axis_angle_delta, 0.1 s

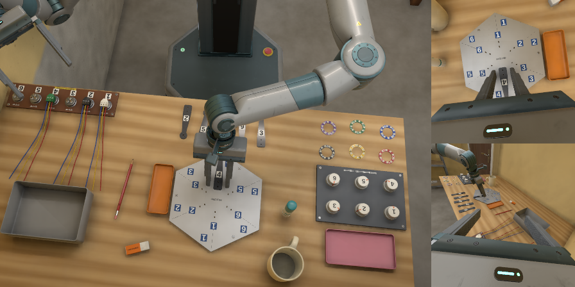R 521 -446 233, 66 63 -41, 71 -71 4, 128. L 714 -13 27, 35 -2 -94, -8 -100 0, 40. Camera 1017 -7 1108, -36 -1 -93, -3 100 0

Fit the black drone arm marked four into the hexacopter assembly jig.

right position: 0.0 0.0 0.0; rotation: -0.62 -0.77 0.14 0.1
left position: -0.4 0.0 3.3; rotation: -0.29 -0.85 0.44 0.1
